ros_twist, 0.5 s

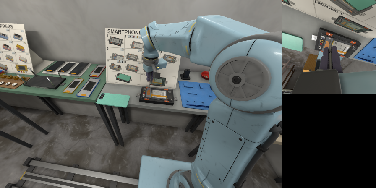R 447 214 99, 1 0 -100, 54 -84 1, 7. Base. Head 8 46. Camera 19 196 426, 69 10 -72, 14 -99 0

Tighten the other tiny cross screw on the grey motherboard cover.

twist: {linear: {x: 0.006, y: -0.001, z: 0.000}, angular: {x: 0.00, y: 0.00, z: -1.86}}
gripper: {position: 0.000}
cmd_vel: {linear: {x: 0.000, y: 0.000}, angular: {z: 0.000}}
head: {pan: 0.00, tilt: 0.00}
